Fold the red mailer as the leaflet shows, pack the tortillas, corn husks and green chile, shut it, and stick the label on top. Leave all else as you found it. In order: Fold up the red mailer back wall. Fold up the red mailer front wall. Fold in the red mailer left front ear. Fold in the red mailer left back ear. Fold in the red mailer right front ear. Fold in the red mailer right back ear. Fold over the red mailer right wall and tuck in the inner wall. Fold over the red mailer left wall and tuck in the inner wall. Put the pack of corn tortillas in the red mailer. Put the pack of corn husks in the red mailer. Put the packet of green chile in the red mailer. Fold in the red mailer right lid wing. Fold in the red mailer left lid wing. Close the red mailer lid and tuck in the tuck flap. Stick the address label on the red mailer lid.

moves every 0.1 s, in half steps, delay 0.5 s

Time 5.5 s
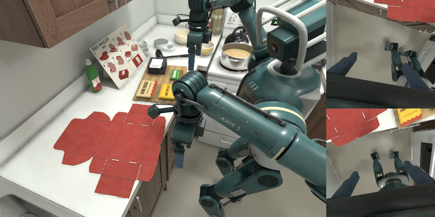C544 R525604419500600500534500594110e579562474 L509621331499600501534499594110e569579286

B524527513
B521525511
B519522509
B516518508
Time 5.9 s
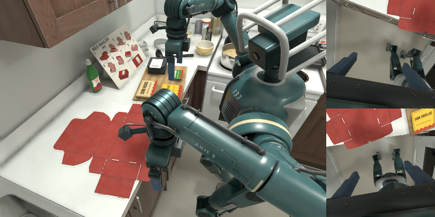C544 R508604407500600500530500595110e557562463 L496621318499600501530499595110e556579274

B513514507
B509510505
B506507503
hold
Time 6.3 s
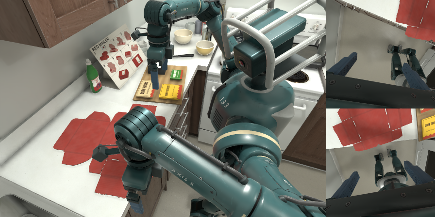C544 R493604394500600500526500596110e541562453 L484621304499600501526499597110e547579264

hold
hold
hold
hold
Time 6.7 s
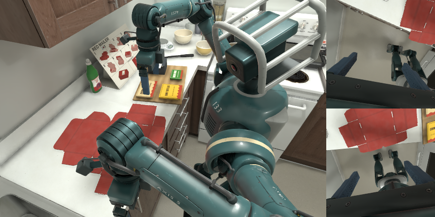C544 R486604388500600500525500597110e532562447 L480621299499600501524499597110e542579258

hold
L498500500502500500500
L494502499506498501500
L489508495514496501500
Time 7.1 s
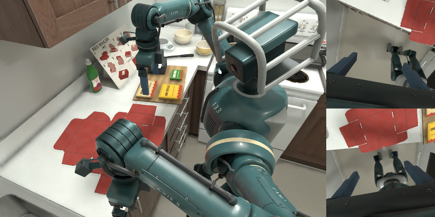C544 R486603388500600500525500597110e531562446 L479621298499600501524499597110e542579258

L481512494522494503500e502528482
L473516492530492505500e501536478
L465520492536490506500e498550471
L454526494542488505500e491562469
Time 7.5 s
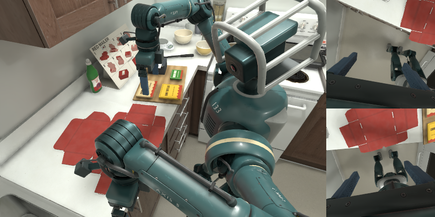C544 R486604388500600500525500597110e531562446 L479621298499600502524499597110e542579257

L446532496546488506500e484572470
L438538500550488507500
L430544509550488505500e470582477
L424550518550488505500e463586483
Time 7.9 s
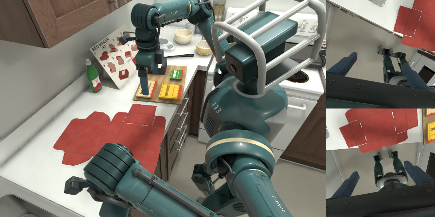C544 R486603388500600500525500597110e531562446 L474623296496598520519482596110e542585254

L418554529549488503500e453588491
L413556540545490502500e443584499
L410558553541492501500
Re500500500 L411560566535492500500e430566521
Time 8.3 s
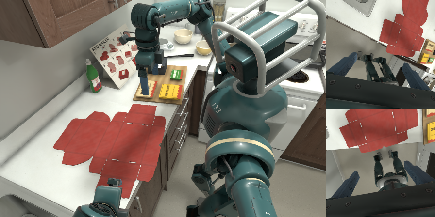C544 R486604388500600500525500597110e531562446 L462631296489585552513450585110e539600247

L417560576529494500500e428556529
L421550585522496501500e424542536
L429550588515496499500e427534541
L435542590510498502500e428522545
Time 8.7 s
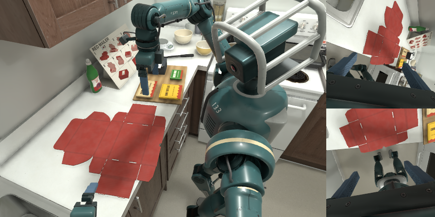C544 R486603388500600500525500597110e531562446 L444642302483562577508423564110e528619245

L446538584e439512544
L454532578502498502500e448506541
L460526567499498504500e457500537
L469520556e461498534
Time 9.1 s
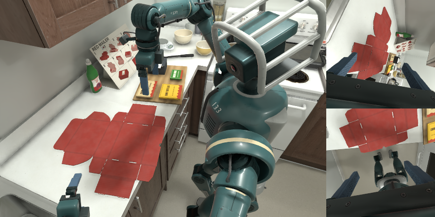C544 R486604388500600500525500597110e531562446 L427654319480545587506412547110e512632252

L476514542497500503500e471494526
L483510529497500503500e479496520
L490504516e490494510
L496502507e497498503
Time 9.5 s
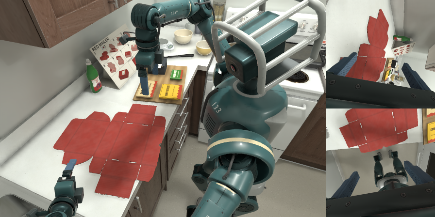C544 R486604388500600500525500597110e531562446 L415662337479542588506411544110e498635261

hold
hold
hold
hold
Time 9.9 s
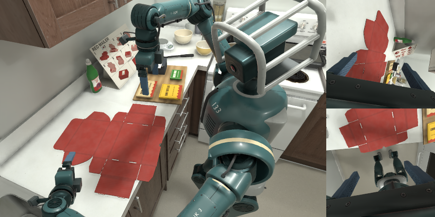C544 R486603388500600500525500597110e531562446 L410665345479543588509412546110e491634268

R501502496498502500500
R501506488492504498500
R503510478487506495500
R505514468481508494500e494504507
R507516459475512492500e496504509
R511516449470518489500e491508512
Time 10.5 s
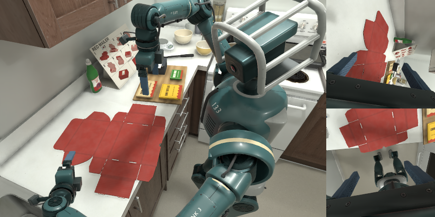C544 R486604388500600500525500597110e531562446 L410665346478543587509412546110e491634268

R513516441465522484500e488514516
R513512435462526479500e486516517 L500500500
R514506431459532474500e485518519
R514498427454538469500e485520521
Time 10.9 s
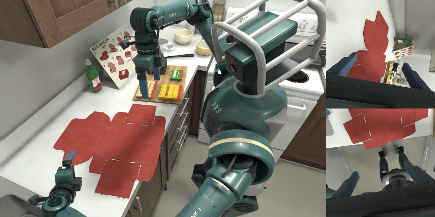C544 R487606382503599489530510595110e530563447 L410665346478543587509412546110e491634268

R513490425451542462500e485522523
R506480428451548454500e482524525
R497474434450552448500e482526525
R487470442452556440500
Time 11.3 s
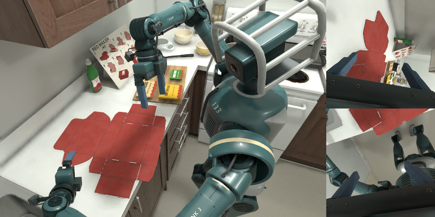C544 R489609371510594466545526585110e528566450 L410665346478543588509412546110e491634268

R476466452454560432500
R463468465455564426500
R447478480457566420500
R436490494460566415500
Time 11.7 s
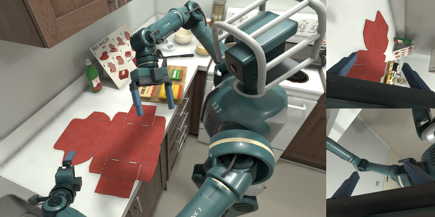C544 R492607355517572433576534555110e525570455 L410665346478543587509412546110e491634268

R426508510463566412500
R423528524467568409500
R426552539472568407500
R433574550476568408500
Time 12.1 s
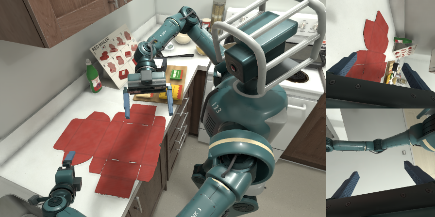C544 R485600344504534406600493502110e521576460 L410665346478543588509412546110e491634268

R443594561480568409500e492536525
R460608569485566413500
R479620575490566416500
R499624578493564421500e498532520
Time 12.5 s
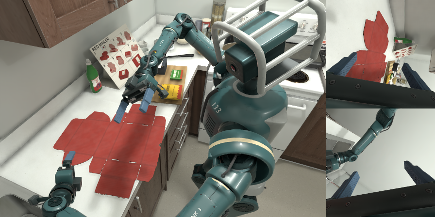C544 R470603347472516405565431469110e518584466 L410665346478543587509412546110e491634268

R519624578498560426500e498534520
R536620578503558431500e498530518
R548610577508554436500e499524514
R557598572511548443500e499522512
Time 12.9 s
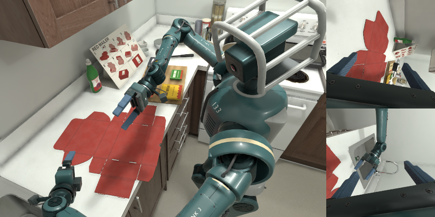C544 R460621359446530421499406465110e517591471 L410665346478543588509412546110e491634268

R563586568513542450500e500520510
R562572563514538456500e500520508
R559558554515532462500e500516508
R555544547513528468500e501514506
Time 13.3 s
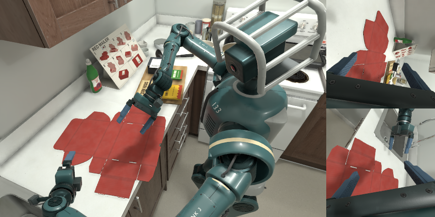C544 R465650377442564450432428486110e516598475 L410665346478543588509412546110e491634268

R546534539512522474500e500510502
R538524531510516482500e501508504
R528516521509510488500e499506504
R516510512506506493500 L500500500
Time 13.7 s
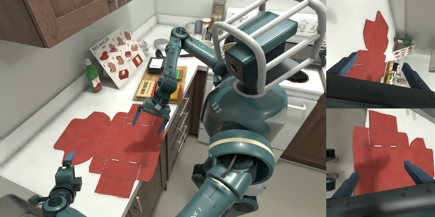C544 R478667392457586473410457505110e517603478 L410665346478543588509412546110e491634268

hold
hold
hold
R498514498500500500460 L499508506504498499460
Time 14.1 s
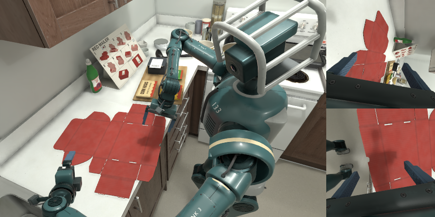C544 R487674399469594485406471516110e517606480 L410665346478543588509412546110e491634268

R498530498500500500460 L496516509511498498460
R498538498500498500460 L496522509513498499460e503536507
R498538498498498500460 L496522509513498499460
R498538498498500500460 L496520509513496499460
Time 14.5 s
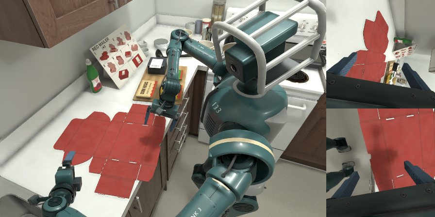C544 R489675401471595488405474518110e517607480 L410665346478543587509412546110e491634268

R498538500500500500460 L496518509515496499460
R498538500500500500460 L496520509515498497460e502534511
R498538498500500500460 L496520509513498497460e501540515
R498538498500500500460 L496520509513498499460
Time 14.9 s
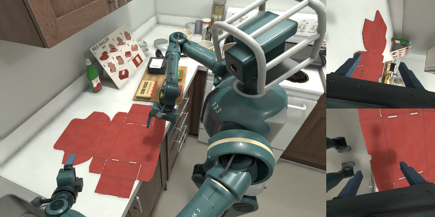C544 R489681400472595488405474517087e515609479 L409668347478537590507409540088e491638269

R500536498500500500460 L496520509513496499460
R500530498500500500463 L496520509515496499462
R500522500 L496520509515496499500
R500520500 L496520509513498499500e504536519
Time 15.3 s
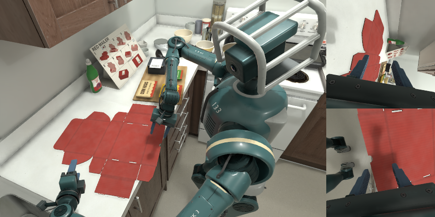C544 R489688400472595487405474517056e514615479 L409672349476529593506405531056e491645271

R500518500 L496518509513498499500e503536521
L497514505e503522513
L498506502
R500510502
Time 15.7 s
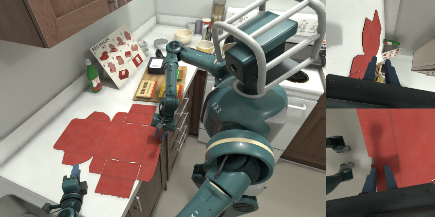C544 R488696399472595487405474517015e512620477 L408677351474519595504402521016e491652274

hold
hold
R500510500
R502510498
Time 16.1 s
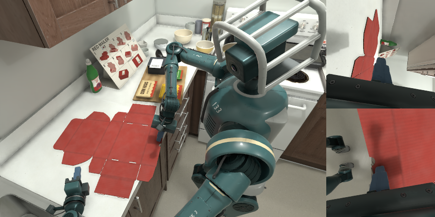C544 R489698399472595487405474517000e512621477 L407680352473513595503401514000e492658278

R514510493
R527510488e492502490
R538510484
R538510486
R538508486
R536508488
R520514492
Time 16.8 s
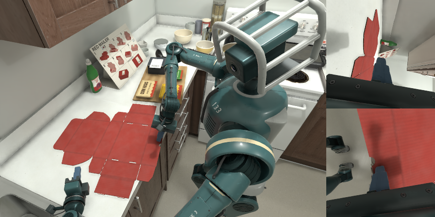C544 R489698399471595488405473517000e512622477 L407680353473513595503401514000e492658277

R504518499
R496522501
R494522501
R496516499
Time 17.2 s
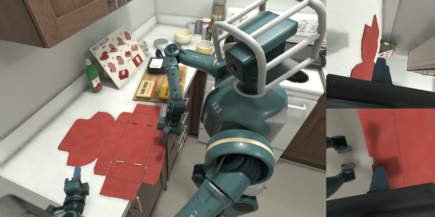C544 R496699396471595487405473517000e510622474 L407680352473513595503401514000e492658277

hold
hold
hold
hold
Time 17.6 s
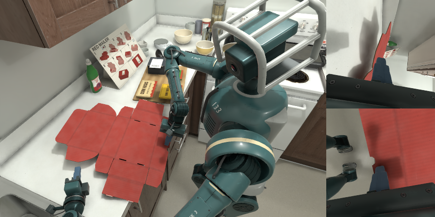C544 R498702395471595487405474517000e509625473 L407680353473513595503401514000e492658277

hold
hold
L499502531502502498500e496516518
L501504560504504499500e491532539
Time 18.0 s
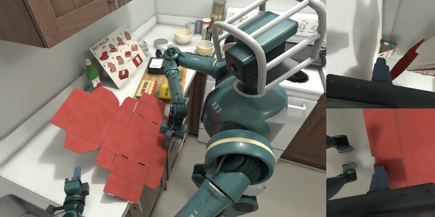C544 R498703395472595487405474517000e509626473 L407680352473513595503401514000e492658277

L502506574504504499500e491538549
L502502572504502499500e493534548
L504502571502502498500e494530546
L507500569e493522539
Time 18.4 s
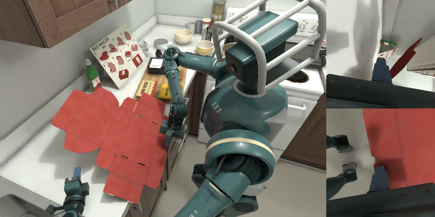C544 R498703395472595487405474517000e509626473 L407680352473513595503401514000e492658277

R498494502 L508498572500502500500
R498484502 L509498568
R498478502 L505498542
R500478502
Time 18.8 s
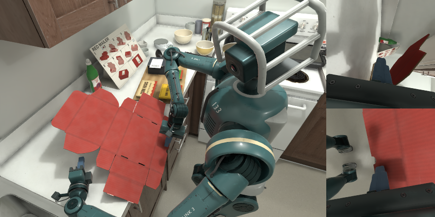C544 R498703395472595487405474517000e509626473 L407681366476510596502401511000e490665287

R502478498
R500478498502500502500
R488478499503500513500
R476476499505502524500
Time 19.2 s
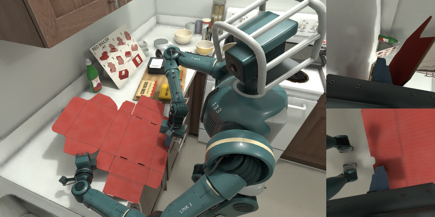C544 R498702395472595487405475517000e509625473 L409681381477510597502401511000e488668295

R472476498506502530500e488486479
R470478497505500532500e488486479
R466482498505500532500
R463488500507500532500
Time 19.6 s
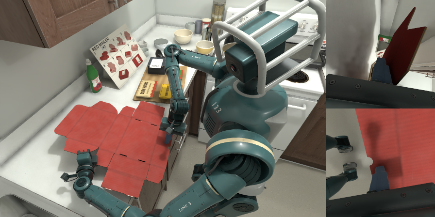C544 R498697395471595488405474517000e510622474 L409681383477510597502401511000e488668295

R461496501507500532500
R458502503506502530500
R456506504506502530500
R458508505506500530500
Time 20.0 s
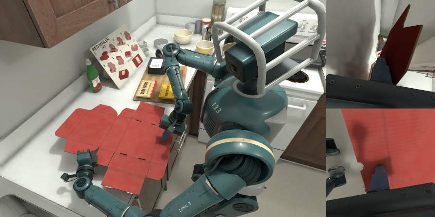C544 R493692395453588491412455517000e508619470 L409681383477510597502401511000e488668295

R475516502504500519500
R491522502e494514488
R500526500
R500528500
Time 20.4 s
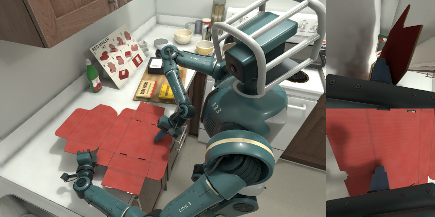C544 R484691395434575495425435515000e505621466 L409681383477510597502401511000e488668295

R502532500
R504534501
R504530499
hold
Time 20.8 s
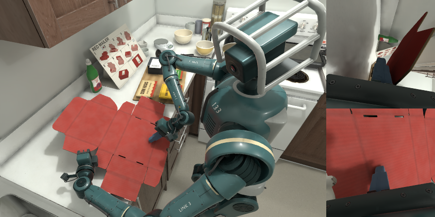C544 R478694395424565497436425513000e504624462 L409681383477510597502401511000e488668295

R504528499500498492500
hold
hold
L513498499498516498500
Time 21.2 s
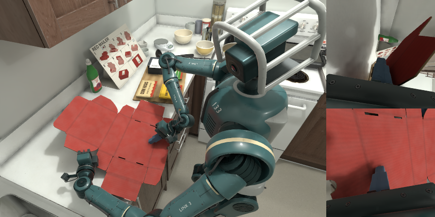C544 R478696395422563497438423513000e503627461 L409681383477510597502401511000e488669295

L526498494499532496500
L533498491499538496500
L537498490499538496500
L544502487497538495500
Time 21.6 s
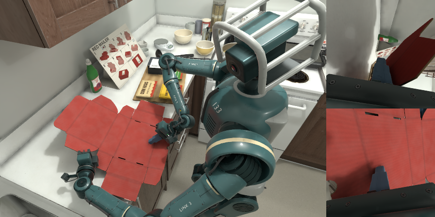C544 R478697395421562498439422512000e503628461 L409681383477510597502401510000e488669296

L551508483497538495500
R504520501 L551508483497538495500
L547506484497540495500
L544504487495540497500
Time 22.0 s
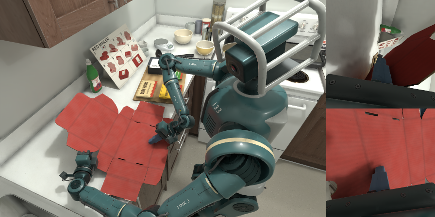C544 R478697395421562497438422512000e503628461 L414680382495510599502401510000e485666298

L541500489495540497500
L546502488493540496500
L552502489489538495500
L556506488480528498500e502494474
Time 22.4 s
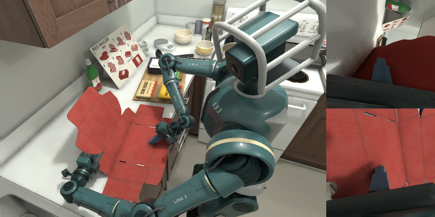C544 R478697395422562497438423512000e503628461 L424681379523511597502401511000e482663303

L558510490471520502500
L551516491464510506500
L538516496461504508500
L525514499461502508500
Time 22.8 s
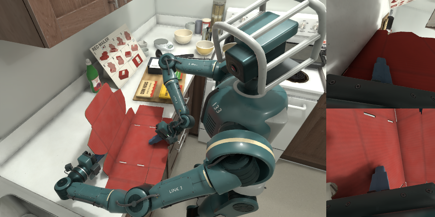C544 R478697395422562497438423512000e503628461 L433680377549513586503401513000e477657312

L518512502463500508500
L515512505463498510500
L515512505463498510500
L515512507463498510500
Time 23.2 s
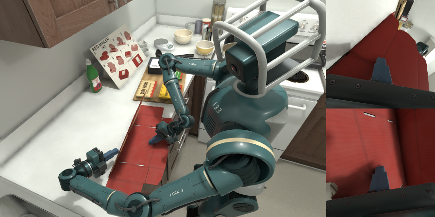C544 R478697395422562497438423512000e503628461 L443682375561526575506404528000e478657304

L517514508463498510500
L519518508464496512500e492476498
L521522509466496513500e491478502
L523528509466494515500e493484505
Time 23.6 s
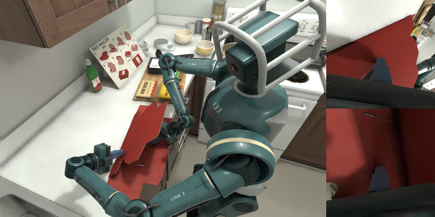C544 R478697395422562497438423512000e503628461 L449685375559552562513418556000e478653298

L526534510468496513500e494490509
L524530512482498508500
hold
hold
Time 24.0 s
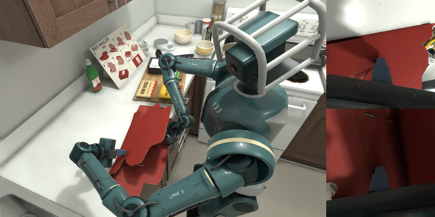C544 R478697395422563497438423512000e503628461 L451687375551572546518438577000e477647298

L518522512
hold
L516518512501500496500
L516518512
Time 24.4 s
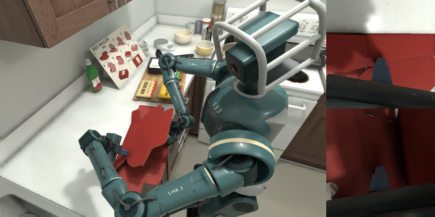C544 R478697395422562497438423512000e503628461 L452689375541586531521458588000e475643298

hold
hold
hold
hold
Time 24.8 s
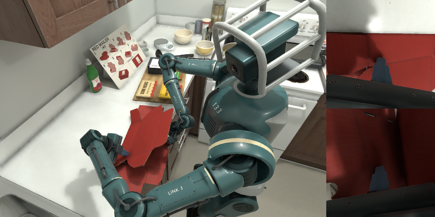C544 R478697395422562497438423512000e503628461 L453689375541586530521459589000e475643298

hold
hold
hold
L509508512505500495500
